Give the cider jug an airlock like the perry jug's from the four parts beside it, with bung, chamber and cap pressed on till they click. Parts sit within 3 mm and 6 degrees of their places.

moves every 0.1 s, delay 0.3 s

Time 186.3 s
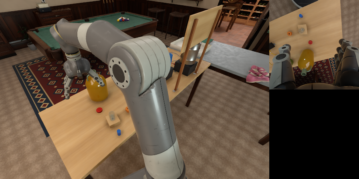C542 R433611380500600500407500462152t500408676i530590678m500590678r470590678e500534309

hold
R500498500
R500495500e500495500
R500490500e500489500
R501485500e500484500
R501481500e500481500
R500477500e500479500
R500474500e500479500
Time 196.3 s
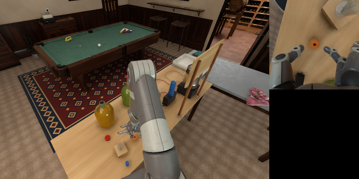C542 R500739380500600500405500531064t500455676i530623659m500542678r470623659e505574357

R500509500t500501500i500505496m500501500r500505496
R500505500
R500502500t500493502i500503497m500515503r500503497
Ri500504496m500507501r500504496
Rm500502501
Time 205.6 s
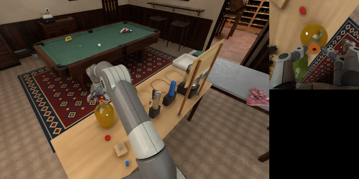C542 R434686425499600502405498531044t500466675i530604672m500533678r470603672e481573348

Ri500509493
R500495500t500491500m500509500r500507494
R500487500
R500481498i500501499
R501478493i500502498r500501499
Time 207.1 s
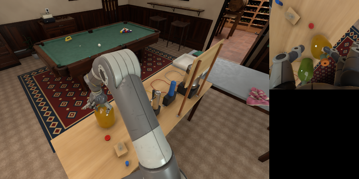C542 R443681392499600502405499531064t500455676i530622659m500543678r470624657e489549328

R524533470
R525535472
R526535474499500500500
R527536475
R526536476
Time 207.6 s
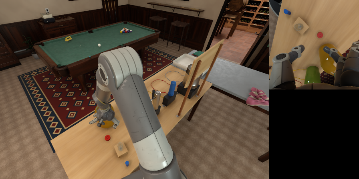C542 R457698374500600501405500531064t500455676i530622659m500543678r470624657e489548327

R524533477
R520527480
R515520484
R509512489
R505507493
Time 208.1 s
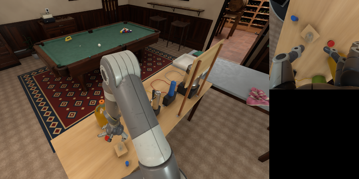C542 R470717361500600500405500531064t500455676i530622659m500543678r470624657e487554334

R502503496
hold
hold
hold
hold
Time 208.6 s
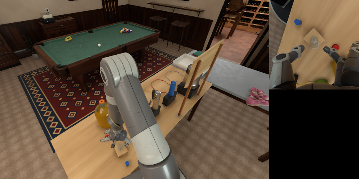C542 R472721357500600500405500531064t500455676i530622659m500543678r470624657e486556336

hold
R500509500t500501500i500502498m500499500
R500520501t500508499i500501499m500489499r500498502
R499527501t500504500i500502498m500497501r500501500
R499530500t500508499i500502498m500490499r500499501
R500528499t500501500i500505496m500501500r500501499
R500524500m500501500
R500517500i500504496
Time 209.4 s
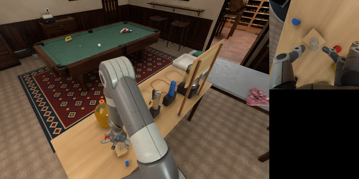C542 R472730357500600500405500531054t500460676i530621660m500537678r470624657e482565342

R501510500t500498500i500501499
R501504500
R500501500
hold
hold
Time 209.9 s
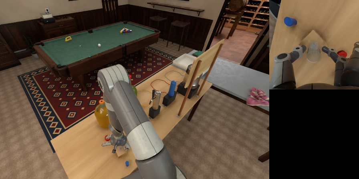C542 R472740357500600500405500531054t500461676i530625656m500537678r470625657e479573346

Rt500504500m500496500
Rt500511500m500488500
Rt500511500
Rt500502500m500496500
Rt500511497i500496504m500485495r500496504
Rt500519493i500493506m500471488r500493506
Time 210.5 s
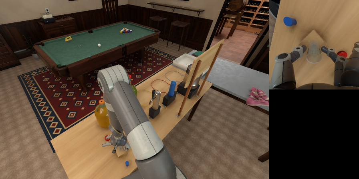C542 R472740357500600500405500531039t500467676i530625657m500529678r470625657e479573346

R500499500t500527490i500493506m500462483r500493506
R500492500i500492506m500464484r500492506
R500483500t500526491i500492506m500463484r500492506
R501478499t500525491i500492506r500492506
R500474500i500492505r500492505
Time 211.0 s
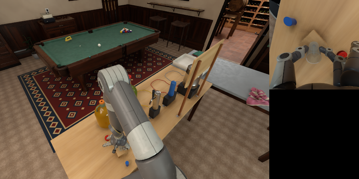C542 R472739357500600500405500531033t500470675i530618663m500526677r470618663e480572345

R498470504i500492505r500492505
R495466509i500492505r500492505
R492460515i500492505r500492505
R489455520i500493504r500492504
R487453523
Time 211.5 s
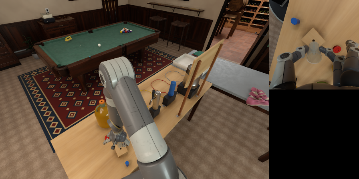C542 R471723359499600501405499531033t500470675i530606671m500526677r470606671e485558338

R486454524
R485454526i500498501m500463484r500496502
R484455528e506488485
R483457530
R482459531
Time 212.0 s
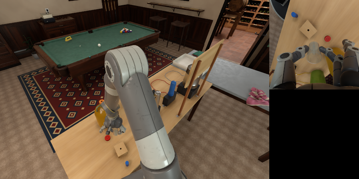C542 R464698371500600501405499531033t500470675i530599675m500526677r470597675e494545327

R481461533
R481464535
R479467537
R478471539
R476477542
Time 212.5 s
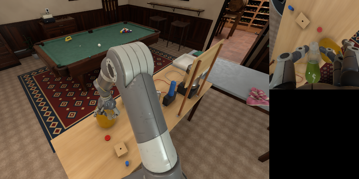C542 R454675389500600500405500531033t500470675i530598675m500526677r470594677e495543324

R475484544
R474493545
R475500543
R480505535
R486507525
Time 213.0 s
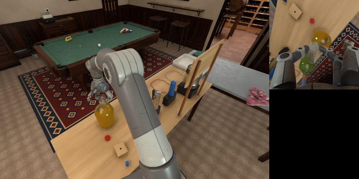C542 R441663413500600500405500531033t500470675i530598675m500527677r470594677e488555335

R492505515
R496502508
hold
R500500501
hold
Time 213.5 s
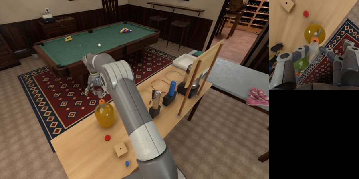C542 R434666425500600500405500531033t500470675i530598675m500527677r470594677e483567344

hold
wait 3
R499507499
R499515499501500501500
R499517500
R500513500
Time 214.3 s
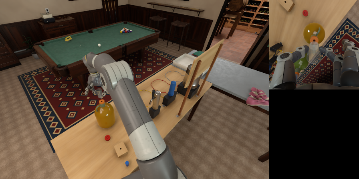C542 R434667425500600500405500531033t500470675i530598675m500527677r470594677e483568344

R500511500
R500512500
R500512500
R501511499
R501510499
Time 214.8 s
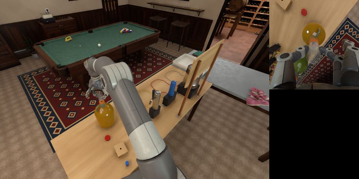C542 R434675425499600501405499531033t500470675i530598675m500527677r470594677e482570346

R500509500
R500508500
R500506500
R500508500
R500510500
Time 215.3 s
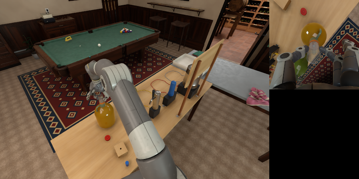C542 R434680425499600501405499531033t500470675i530598675m500527677r470594677e482572347

R500512500
R500514500
R500513500
hold
hold
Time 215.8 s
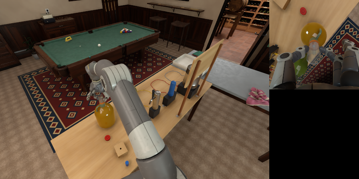C542 R433681426499600502405498531032t500471674i530598675m500527677r470594677e481572348

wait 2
R500509500
R500506500
R500502500
R500499500
R500498500
R500497500
hold
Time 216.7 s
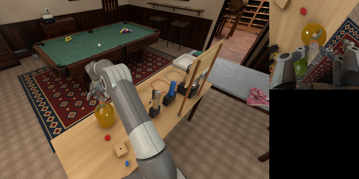C542 R434680425499600501405498531033t500471674i530598675m500527677r470594677e482572347

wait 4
Rt500512497m500481494
Rt500501500m500499500
Rt500499500m500501500
Rt500498500m500502500
Rt500497499m500503499
hold
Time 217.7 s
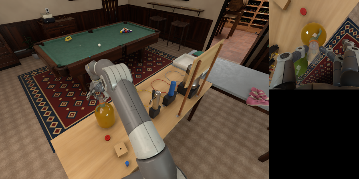C542 R434680425499600501405499531036t500469675i530598675m500528678r470594677e482571347

hold
Rt500499500i500509495m500503500r500510495
Rt500499501i500515491r500517491
Rt500498501i500516490m500502501r500523486
Ri500514490r500519487
Ri500513490m500501501
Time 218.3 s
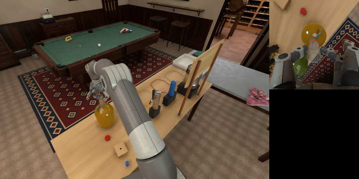C542 R434679425499600501405499531043t500466675i530602674m500532677r470599675e482571347

Ri500510492r500508493
R500495500t500497500i500507494m500503500r500505495
R500486500499500499500
R500477500
R500471500i500501499
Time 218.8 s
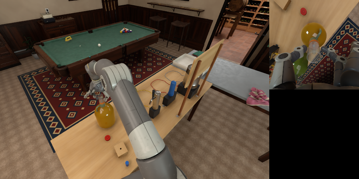C542 R434679425499600501405499531046t500464675i530622659m500534678r470621660e482571347

R500470500r500501500
R500476498
R500484492499499500500
R499492482498498500500
R501499470498496500500
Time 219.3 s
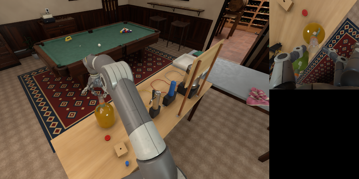C542 R434666425499600501405499531051t500462675i530624657m500536678r470625656e483567344

R504505459497494500500
R509512454497494500500
R515520455498494500500
R519527458498494500500
R522531462498495500500
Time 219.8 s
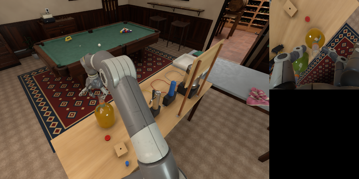C542 R435664410499600497403500524051t500462675i530624657m500537678r470625657e487555335

R524533465498496500500
R525533466497497500500
R525532466497497501500
R525533466497496501500
R525533466497496500500
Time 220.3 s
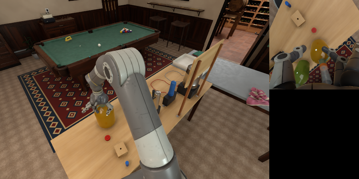C542 R446681388499600494401500514051t500462675i530624657m500537678r470625657e492549330

R524533465497496500500
R525533465497496500500
R525532465497496500500
R525532465498497500500
R525533465499497500500
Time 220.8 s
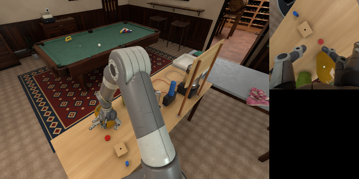C542 R460699368499599488400500507051t500462675i530624657m500537678r470625657e496549333

R525533466499496500500
R525533467499497500500
R525532467499497500500
R524531468
R521527472501498500500
